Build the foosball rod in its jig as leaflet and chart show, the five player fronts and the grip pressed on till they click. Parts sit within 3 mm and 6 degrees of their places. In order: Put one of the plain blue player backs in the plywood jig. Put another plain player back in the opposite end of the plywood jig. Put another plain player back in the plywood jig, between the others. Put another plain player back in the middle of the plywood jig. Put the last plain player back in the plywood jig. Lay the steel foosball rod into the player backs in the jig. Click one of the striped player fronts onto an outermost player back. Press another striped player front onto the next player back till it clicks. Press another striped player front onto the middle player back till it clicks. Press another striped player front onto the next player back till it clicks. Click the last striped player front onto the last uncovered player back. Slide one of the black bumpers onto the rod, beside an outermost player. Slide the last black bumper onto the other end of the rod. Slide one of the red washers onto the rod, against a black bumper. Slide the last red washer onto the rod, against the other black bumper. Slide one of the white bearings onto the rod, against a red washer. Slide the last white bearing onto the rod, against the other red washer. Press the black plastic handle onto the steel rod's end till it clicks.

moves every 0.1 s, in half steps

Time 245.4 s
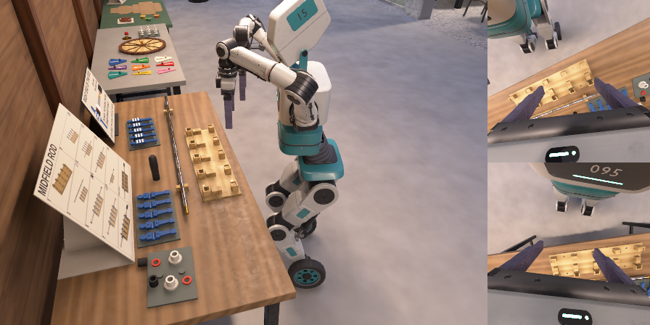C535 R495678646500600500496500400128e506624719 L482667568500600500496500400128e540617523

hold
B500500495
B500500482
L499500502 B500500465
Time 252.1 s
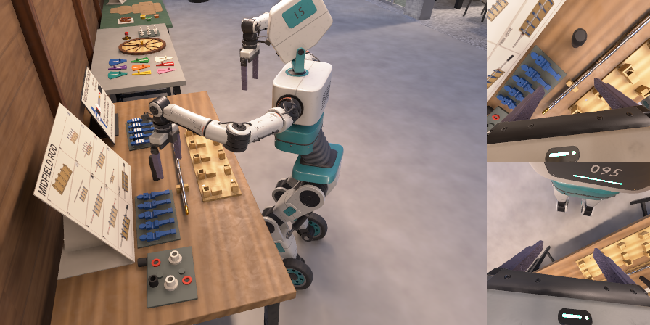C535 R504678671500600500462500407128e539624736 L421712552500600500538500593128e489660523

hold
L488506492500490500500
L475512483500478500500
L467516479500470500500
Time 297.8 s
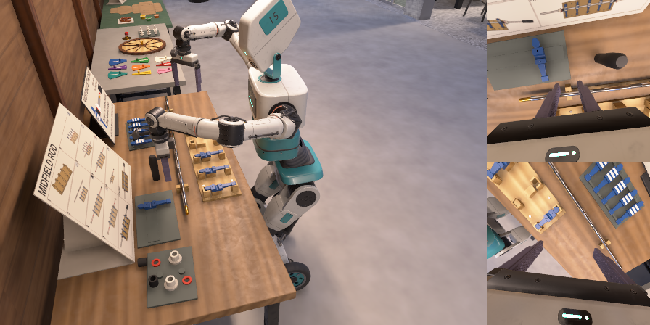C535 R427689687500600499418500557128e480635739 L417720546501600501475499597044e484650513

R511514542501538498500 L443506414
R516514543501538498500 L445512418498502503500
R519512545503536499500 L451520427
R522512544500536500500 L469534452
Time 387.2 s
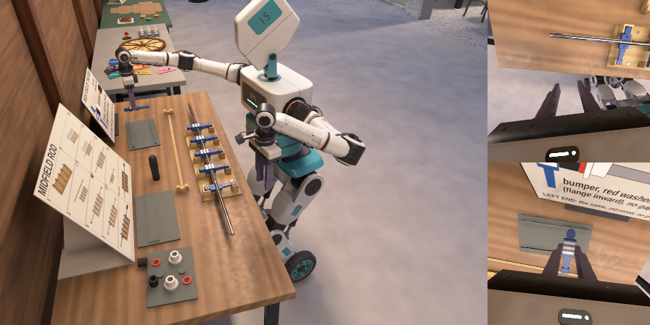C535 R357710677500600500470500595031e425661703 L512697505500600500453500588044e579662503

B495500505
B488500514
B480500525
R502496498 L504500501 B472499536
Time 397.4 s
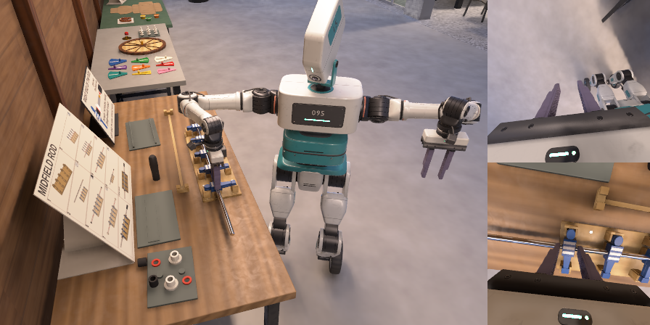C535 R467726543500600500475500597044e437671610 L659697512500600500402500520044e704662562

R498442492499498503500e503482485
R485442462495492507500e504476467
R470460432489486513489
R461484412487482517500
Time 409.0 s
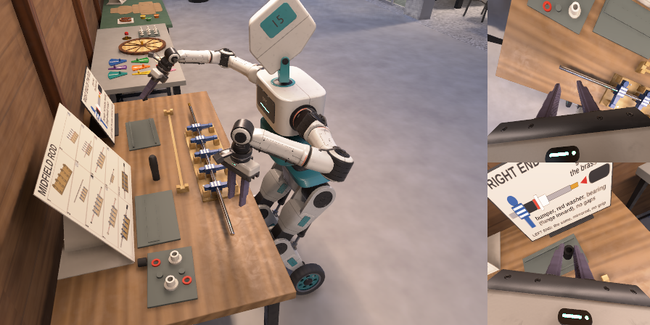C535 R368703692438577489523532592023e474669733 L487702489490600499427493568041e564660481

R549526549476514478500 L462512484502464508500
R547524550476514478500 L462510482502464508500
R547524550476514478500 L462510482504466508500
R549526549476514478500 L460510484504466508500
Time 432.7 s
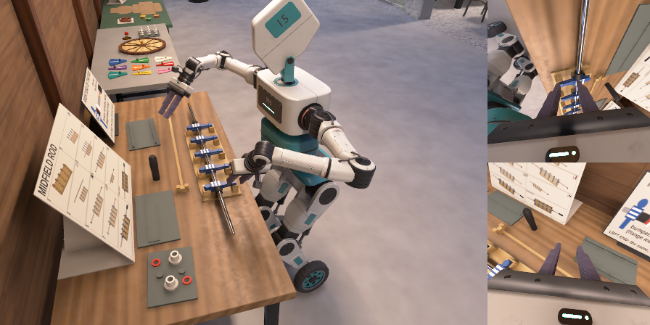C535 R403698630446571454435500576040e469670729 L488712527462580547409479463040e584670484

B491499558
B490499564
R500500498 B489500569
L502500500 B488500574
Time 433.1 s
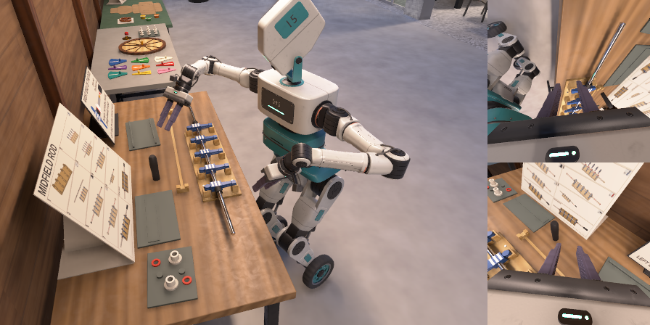C535 R408698601457571444421500561040e453670712 L512712517454580538419479445040e614670494

B488499577
B487499578
B487499579
B488499579
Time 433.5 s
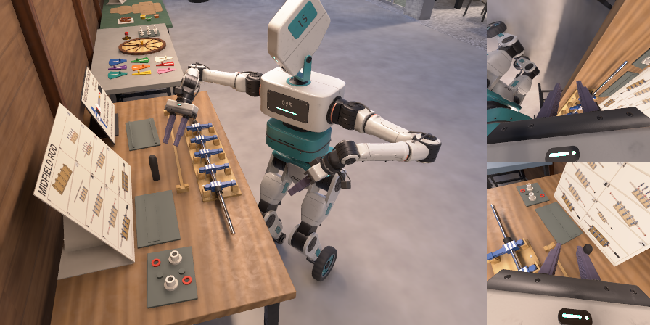C535 R422698568472571435409500540040e439670688 L544712513446580526435479427040e647670515

B488499577
B488499575
B489499571
B490499567
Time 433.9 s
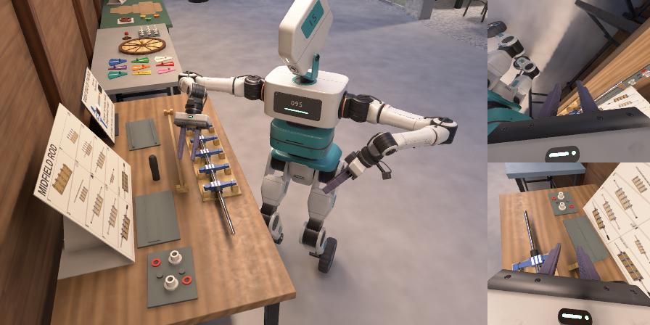C535 R442698542487571431402500519040e431670661 L573712516441580513453479414040e674670542

B490500561
B491500555
B493500547
R498500501 B494500539
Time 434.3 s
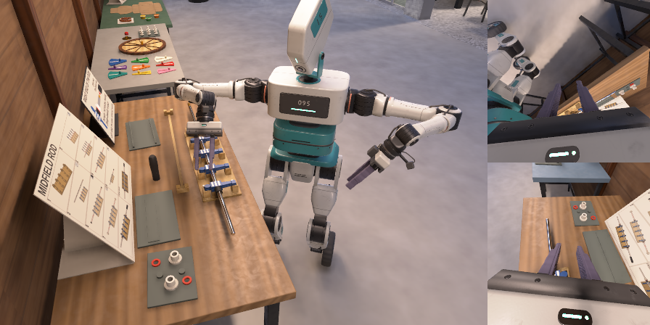C535 R459698527498571429400500503040e429670641 L592712522440580503467479408040e689670565

L497500500 B495500531
B496500522
R498500501 L499500498 B498500513
R497500502
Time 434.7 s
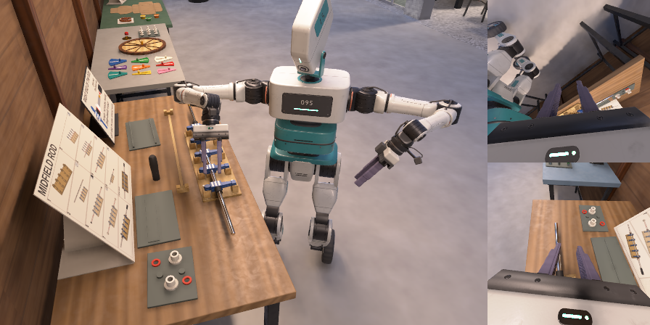C535 R466698522502571429400500497040e429670633 L599712524440580499473479406040e694670576

L497500499
hold
L500500500
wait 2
R483508475498504501500 L503498493492508495500
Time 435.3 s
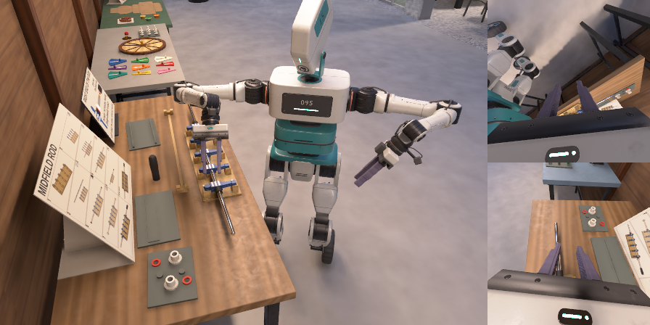C535 R466698522502571429400500497040e429670633 L599712524440580500472479406040e694670575

R467518450496506500500 L506496487485514490500
R456526431496508500500 L507494481479520489500
R447526424496510500497 L509494480478522487500
R447526420493510500500 L510494478477522486500
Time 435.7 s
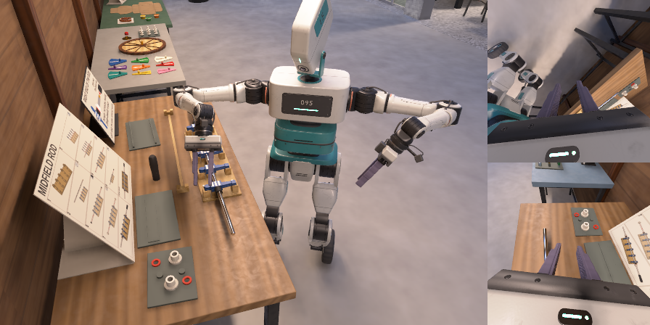C535 R456702509498569428400500503040e430672625 L601711521447584496458469415040e692669572

R446526418491510501500 L508492479476524487500
R444528419492512502500 L508492479476524487500
R444526419492512502500e515508447 L510492478475524485500
R446528418492510502500 L510492478475522485500
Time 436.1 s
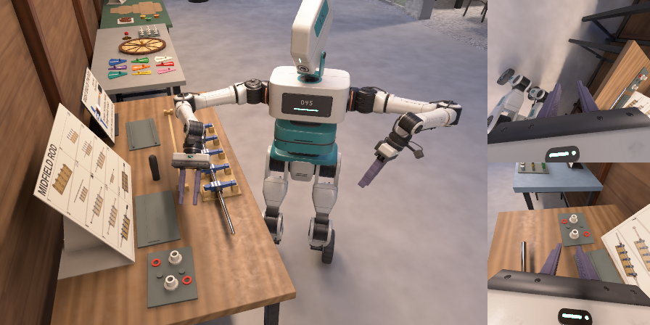C535 R444709491492565425401500510037e433675614 L603709516455588489439460431040e690667569

R443524418492510502500 L508492479476522487500
R444526419494512501500 L508492479476524487500
R446526418493512500500 L510492478476524487500
R446526418491512501500 L510492478477522486500
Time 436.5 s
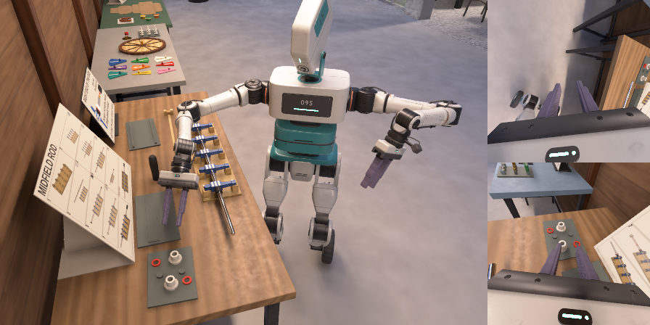C535 R432715472486562423402500518037e439678599 L605707511461590479424456452040e689667568

R445528421492512502500 L508492479477522486500
R449532428492510502500 L506492480479520489500
R457536437494508501500 L507492484483516491500
R471542459497506502500 L504494488487512494500
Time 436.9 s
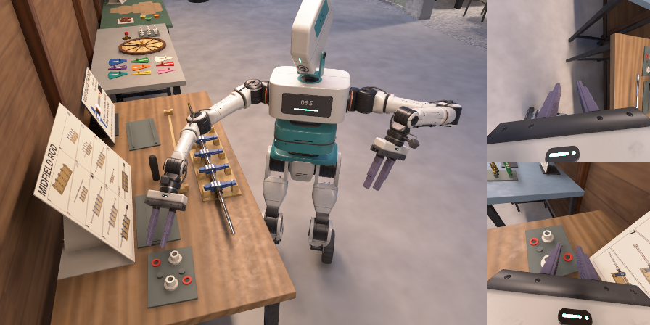C535 R421722457480559421403500525037e452682583 L606706507465589471414457471040e689666567

R487544482497504502500 L502496492491508494500
R494528494 L501498497495504496500
hold
hold
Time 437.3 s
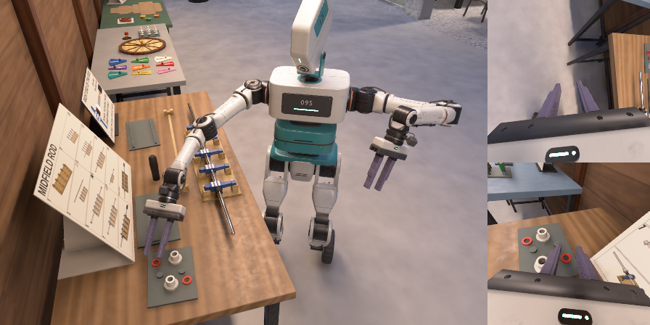C535 R420729454479557421403500526037e456685579 L606705506467589469412459476040e689666567

hold
hold
hold
hold
R501510497
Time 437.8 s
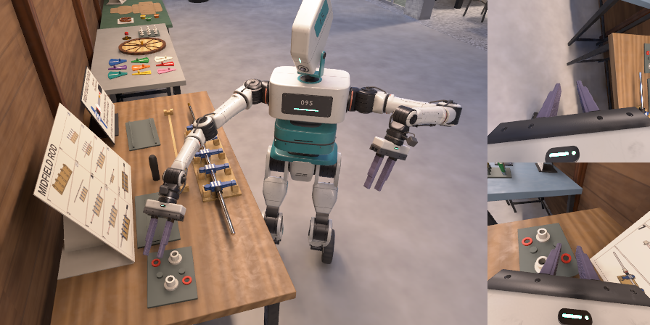C535 R420729454478557421404500526037e456684579 L607705506467589469412459476040e689666567

R502522496
R503530498
R502530499
R500524500
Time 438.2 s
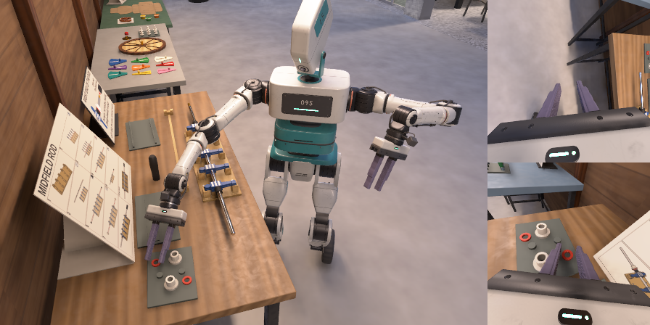C535 R420735454478557421404500526037e459687578 L607705506467589469412459476040e689666567

R500518500
R500512500
R500506500
hold
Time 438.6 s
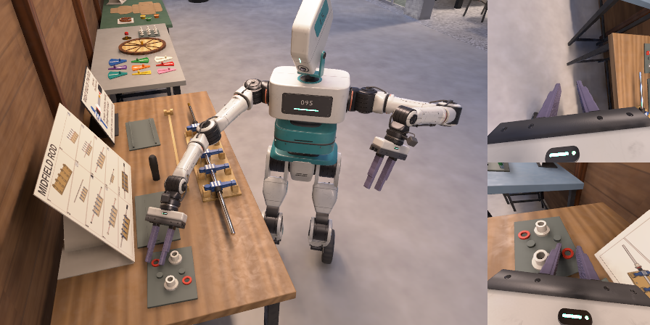C535 R420737454478557421404500526037e460688577 L607705506467589469412459476040e689666567

hold
R500504500502500499463
hold
hold
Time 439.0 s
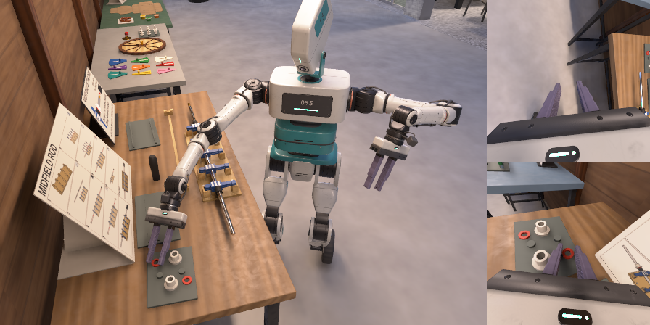C535 R420737454479557421404500526027e460688577 L607705506467589469412459476040e689666567

hold
hold
hold
R500472500
R500438500
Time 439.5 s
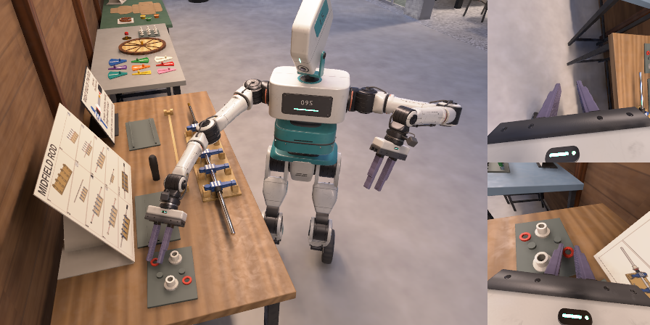C535 R420732454478558421404500526027e459687577 L606705506467589469412459476040e689666567

R500410500
R501400502
R503398510
R506406522
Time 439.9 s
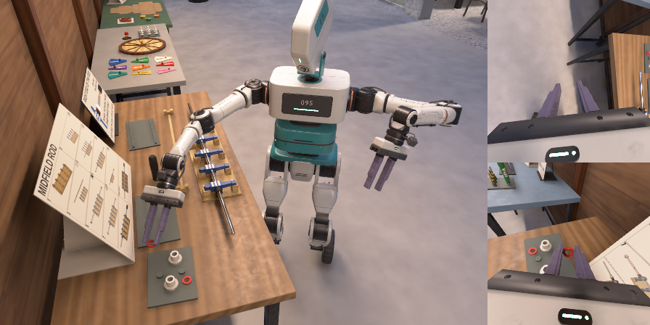C535 R420711455478558421404500527027e454678580 L607705506467589469412459476040e689666567

R511428545 L500500500
R517450567
R519460582
R523462589
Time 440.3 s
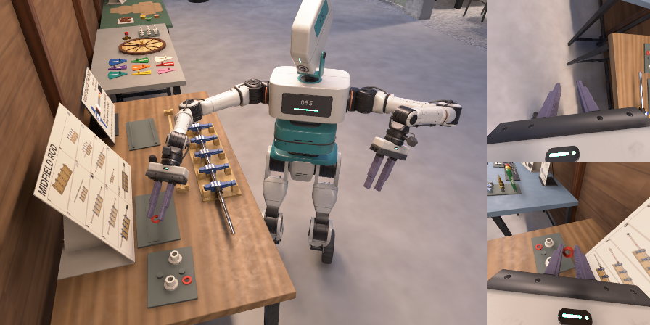C535 R424699471478557421404500527027e441673596 L607705506467589469412459476040e689666567

R521468581
R518474564e471488557
R511484538e487490536
Re496496512
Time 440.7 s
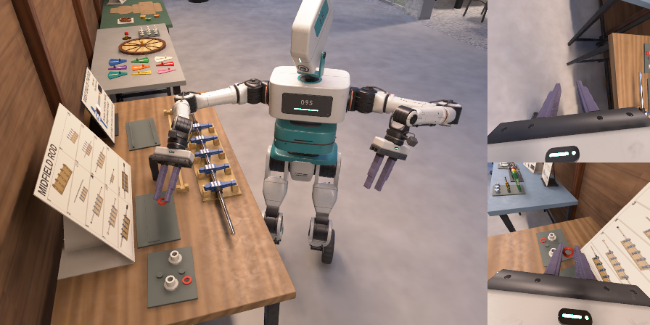C535 R427694483478557421404500526027e434671609 L607705506467589469412459476040e689666567

R500502500
hold
hold
B501500497
B502500490
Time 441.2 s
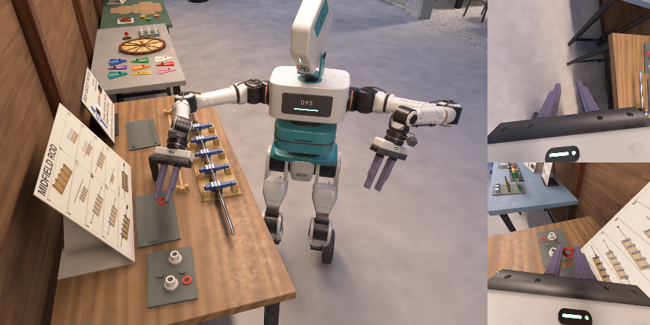C535 R427694483478558421404500527027e434671609 L606705505467589469412459476040e689666567

B503500480
B504500471
R499500503 L497500499 B506500462
B507500454
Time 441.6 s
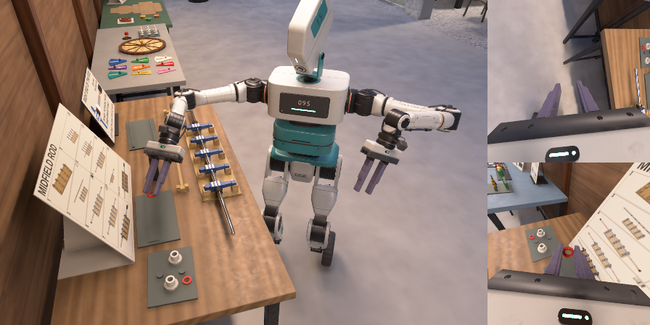C535 R414694494472558423406500535027e432671619 L594705501464589472410459484040e682666555

R497502502 B509499447
B510499441
B510499435
B511500430
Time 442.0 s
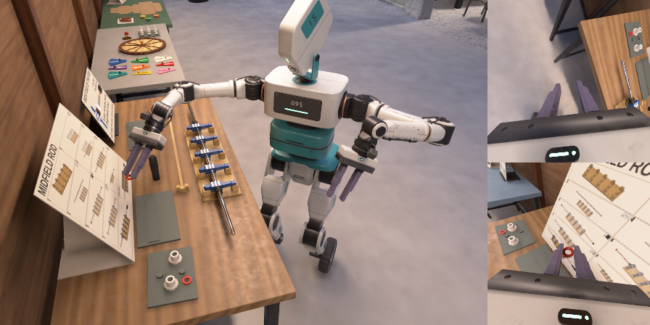C535 R389694520458558430414500551027e430671640 L568705494460589479409459500040e664666532

B512500426
R499500502500502500500 L498500499 B512499423
B512499421
R499500502 B513499421
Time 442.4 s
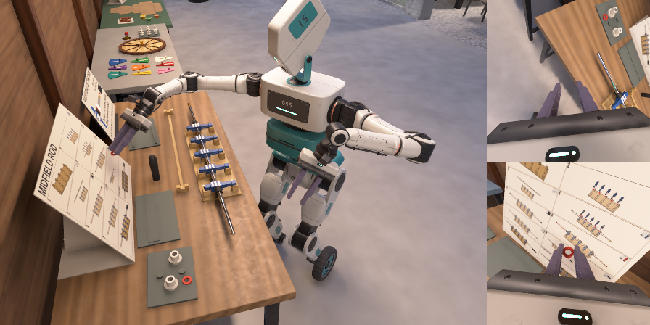C535 R365694561443558442429500570027e433671668 L533705493456589489412459522040e635666507

B513499421
L500500500 B512499423
B511499426
B511499430
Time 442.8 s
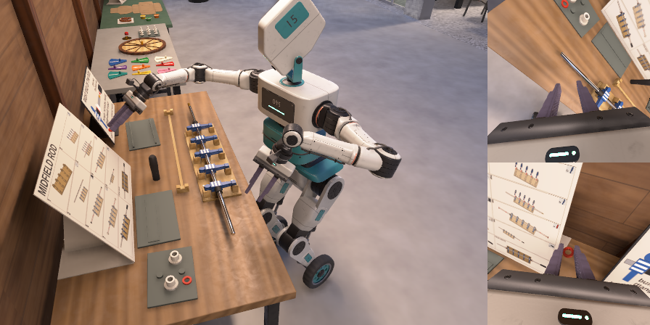C535 R351694606430558457448500585027e443671694 L498705501455589500419459542040e600666490

B511499434
R500500498 B510500440
R500500498 B508500447
B507500454
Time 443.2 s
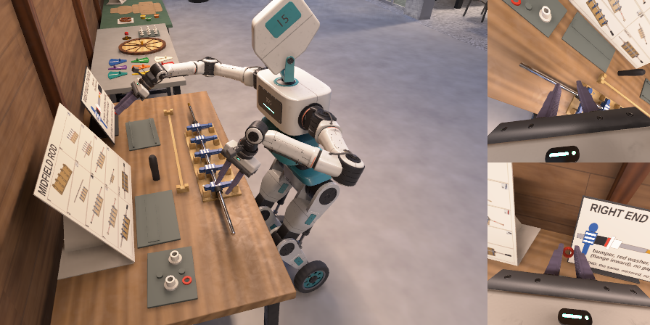C535 R348694643424558471465500594027e454671712 L473705512455589508429459557040e571666482

L502500498 B506499462
R498500498 B505500471
L502500500 B503500480
B502500489
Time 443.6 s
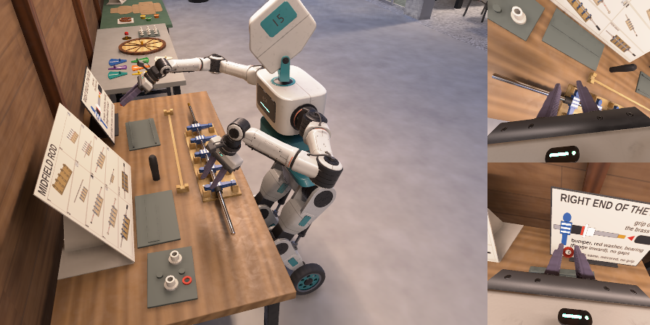C535 R349694662421558478474500596027e461671720 L461705520456589512434459563040e556666481

R500500498 L502500498
R500500498
R500500498
hold
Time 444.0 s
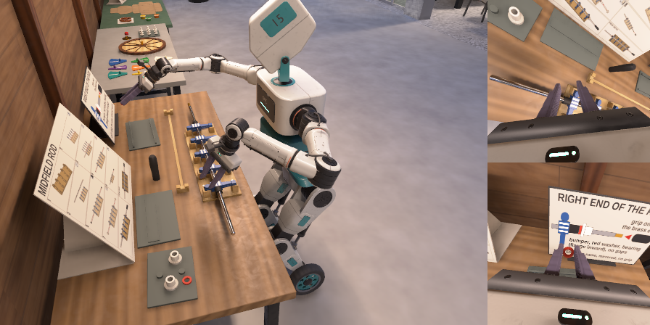C535 R349694662421558479474500597027e461671720 L460705520456589513435459563040e555666480

R500500500500498500500
hold
hold
hold
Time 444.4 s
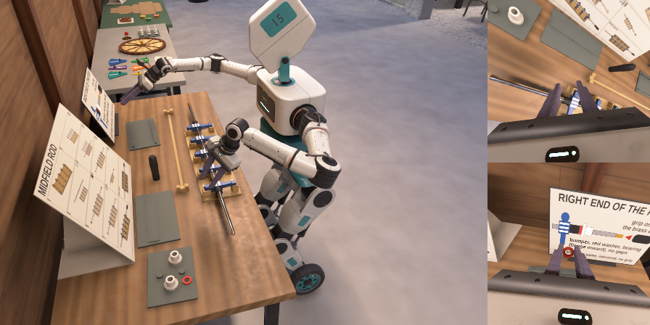C535 R349694662421558478473500596027e462671721 L460705520456589513435459563040e555666480

R514508518494506492500 L496506474494506506500
R530516536486512484500 L491510446488514510500
R540520548482514480500 L487512428484518514500
R545524554480516476500 L485514418482520518504
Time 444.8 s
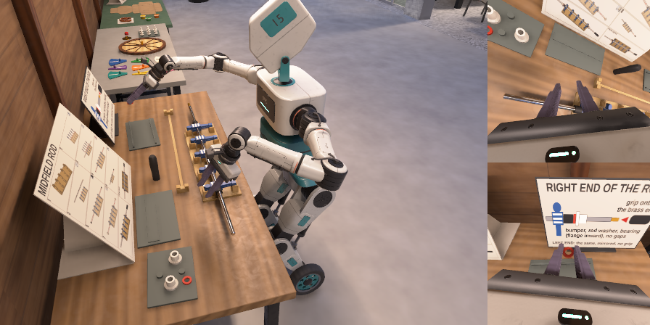C535 R356698671426564479483513598027e465672725 L458708508450586510446460574040e561668480

R545524556478516474500 L485516414482522518500
R547524556478518474500 L485516414480522518500
R547524556478518476500 L485516414480522518500
R547524556478518476500 L485516414480522518500
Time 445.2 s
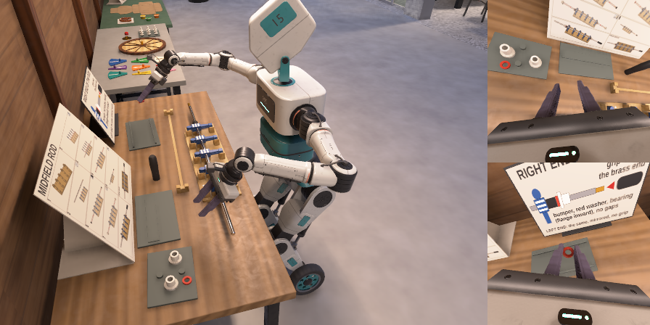C535 R366703683436573476501532595027e473672732 L455711488440580508465465587044e569670481

R547524554478516474500 L485516416480522518500
R547524554480516474500 L485514416480522518500
R547524556480518476500 L485514416480522518500
R547524556478518476500 L485516416480522516500
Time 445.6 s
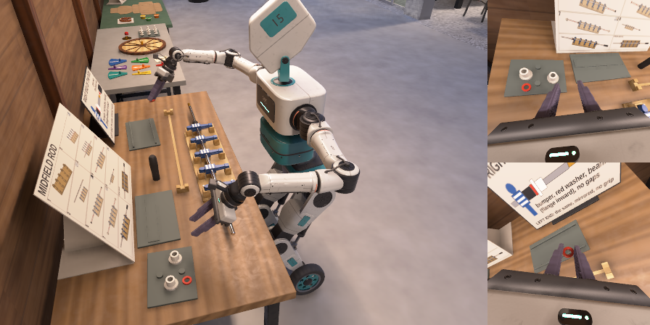C535 R377708695447579471520545587027e481672738 L452715470431572508485475596044e571672481

R547522554478518474500 L485516416480522516500
R547524554478518474500 L485514416480522518500
R547522554478516474500 L487514416478522518500
R547520554478516476500 L485516418478522518500
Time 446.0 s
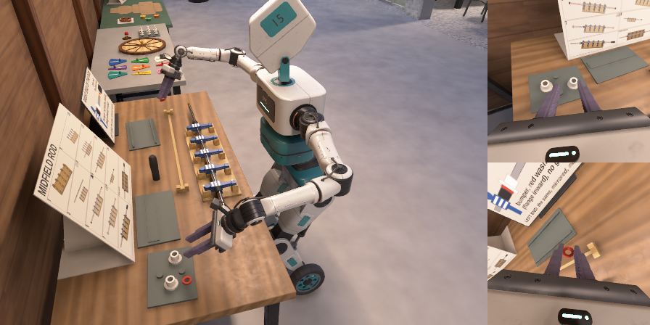C535 R387713707458583463541554574027e488672742 L448718451424564511504489599044e567674481

R545522554480518476500 L485524424480520518500
R547522554480518474500 L489532432484518516500e446516499
R547522552478516474500 L494538456488512508500
R547522554478516476500 L496538480492504504500
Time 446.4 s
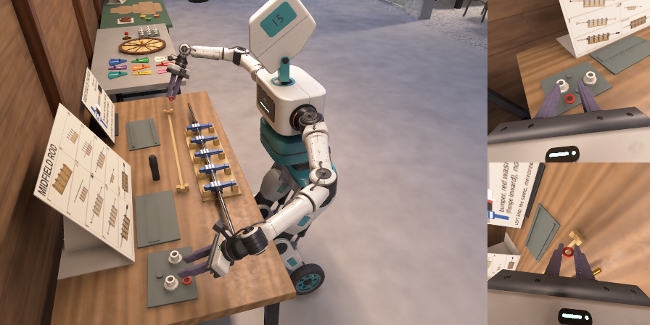C535 R397718719468583454560555558027e493671744 L446725439419557514517499599044e556677480

R547520554480518476500 L500528494
R547520554480518476500
R545520552480518474500
R545520554478518474500 L500500500
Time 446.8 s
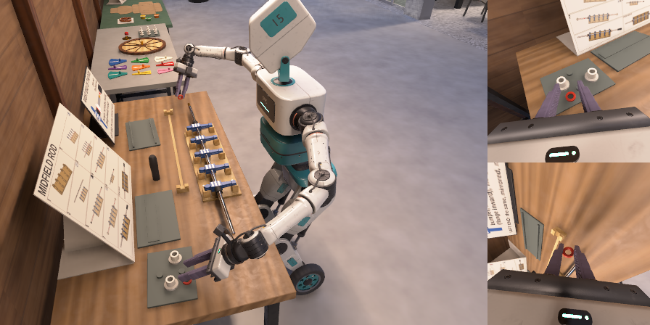C535 R408722731476579444577551539027e495671745 L446728439419557513516500599044e555679481

R545520552478516476500
R540522548480516478500
R524530524486512482500
R510538502494506488500
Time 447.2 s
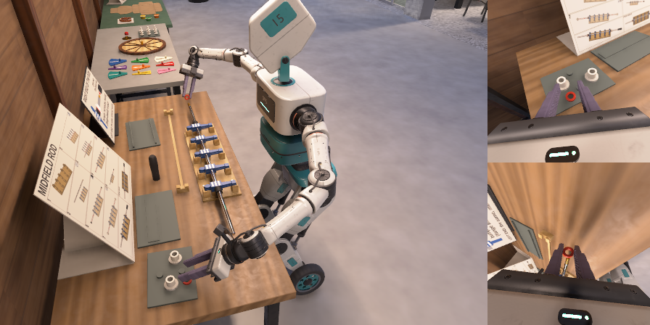C535 R415728738481574436587543524027e493673744 L446728439419557513516500599044e555679481

R502526494498502494500
R500508498
hold
hold
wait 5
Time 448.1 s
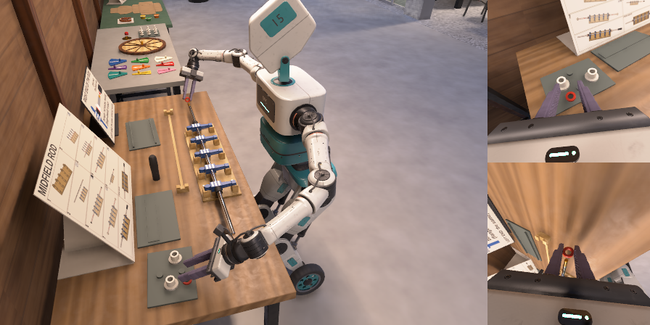C535 R415730738482574436588542523027e492673744 L446728439419557513516500599044e555679481

R506502472500500502500
R511502446
R515500444
R514500452
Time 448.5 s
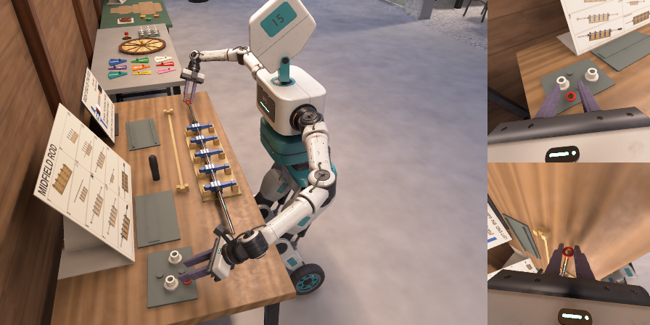C535 R417731729481575436588542523027e499670747 L446728439419557513516500599044e555679481

R512500456e528494510
R510498458e524496506
R510498462e520498506
R510500466
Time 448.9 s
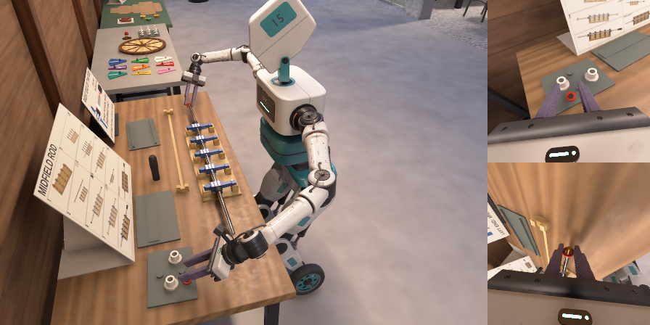C535 R419731720481574436588542523027e505669748 L446728439419557513516500599044e555679481

R506500478
R504500488
R504502492
R504504492
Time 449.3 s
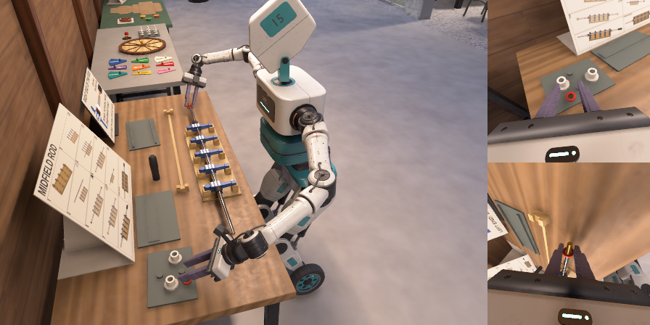C535 R420731716481574436588542523027e506669749 L446728439419557513516500599044e555679481

R500502492
R498500490500500500500
R500498492
R502496494
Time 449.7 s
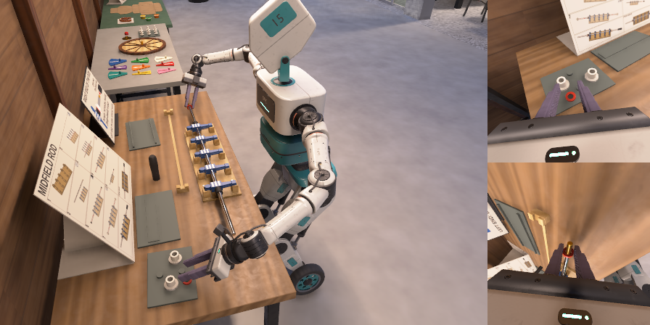C535 R420731715481574436588543523027e507668749 L446728439419557513516500599044e555679481

R504498496
R504500498
R504502494
R502502492
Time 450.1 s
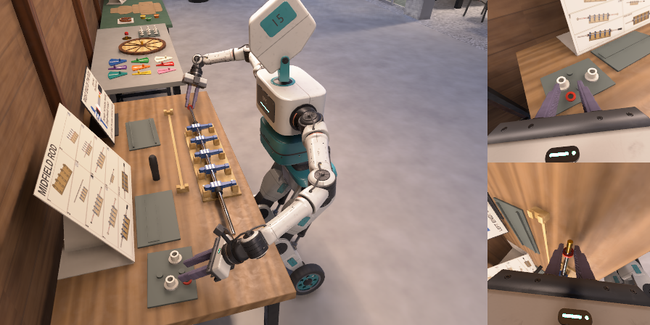C535 R421731714481574436587543523027e508668749 L446728439419557513516500599044e555679481

hold
hold
R498500500
hold
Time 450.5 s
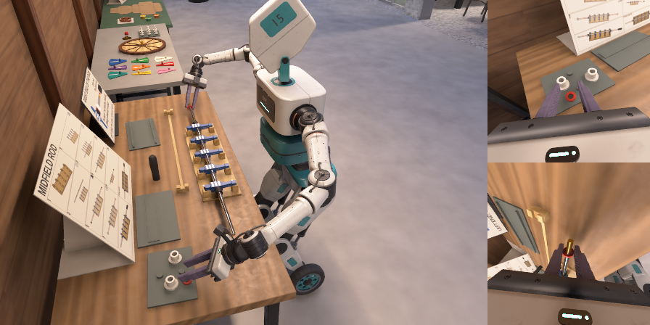C535 R421731713481574436588543523027e508668749 L446728439419557513516500599044e555679481

hold
R500500500
R502500494
R508500470
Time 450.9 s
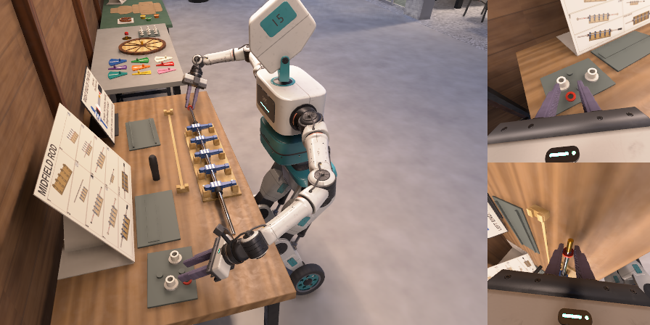C535 R421731712481574436587543523027e508668749 L446728439419557513516500599044e555679481

R515500442
R521500422
R523502412
R525502410
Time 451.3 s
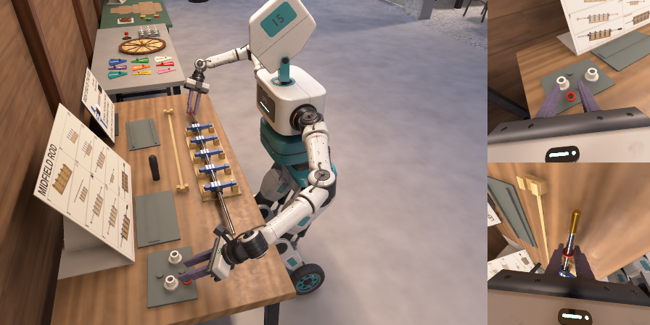C535 R426731695480574436588543523027e512666749 L446728439419557513516500599044e555679481

R525502408
R523502412
R521502420e494506500
R517502438
